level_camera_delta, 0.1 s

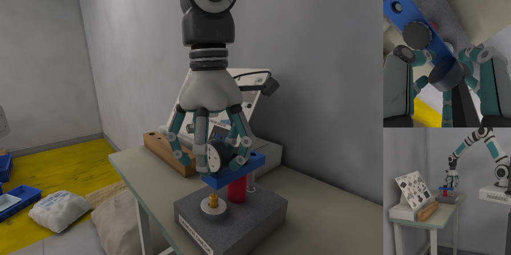R 30 162 313, 2 100 -3, -80 0 -60, 70, tips 0 -43 146, 42 -14 147, 25 35 147, -25 35 147, -42 -13 147. Camera 342, -1 32 95, 100 2 0

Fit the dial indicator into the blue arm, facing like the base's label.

R500484500500500500499t500500500i500500500m500500500r501499500l500500500
